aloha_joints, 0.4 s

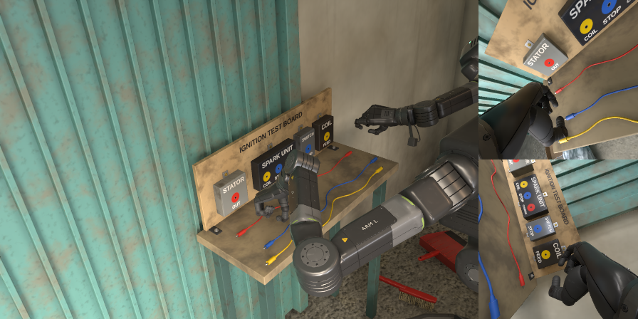R joints 90 57 -98 130 4 -53 54, 529 -140 127, 70 -9 -71, 57 68 47, 11, tips 18 28 106, 18 66 108, 6 44 74, -10 40 66, -21 39 60. L joints 45 73 -33 124 50 -91 51, 433 388 82, -11 15 -98, -96 -26 7, 11, tips 18 -28 107, 18 -65 108, 6 -44 74, -10 -40 66, -21 -39 60. Torso joints 219. Base. Camera -371 1053 925, 70 -50 -52, -63 -77 -10
[0.779, 1.272, -0.576, 2.168, 0.866, -1.592, 0.884, 0.12, 0.018, -0.028, 0.107, 0.018, -0.065, 0.108, 0.006, -0.044, 0.074, -0.010, -0.040, 0.066, -0.021, -0.039, 0.060, 1.572, 0.988, -1.702, 2.260, 0.068, -0.925, 0.940, 0.12, 0.018, 0.028, 0.106, 0.018, 0.066, 0.108, 0.006, 0.044, 0.074, -0.010, 0.040, 0.066, -0.021, 0.039, 0.060, 0.219, 0.000, 0.000, 0.000]

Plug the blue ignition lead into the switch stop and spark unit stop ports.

[0.735, 1.231, -0.723, 2.242, 0.544, -1.653, 0.825, 0.11, 0.018, -0.028, 0.107, 0.018, -0.065, 0.108, 0.006, -0.044, 0.074, -0.010, -0.040, 0.066, -0.021, -0.039, 0.060, 1.571, 0.704, -1.710, 2.194, 0.415, -1.559, 1.059, 0.12, 0.018, 0.028, 0.106, 0.018, 0.066, 0.108, 0.006, 0.044, 0.074, -0.010, 0.040, 0.067, -0.021, 0.039, 0.060, 0.218, 0.000, 0.000, 0.000]
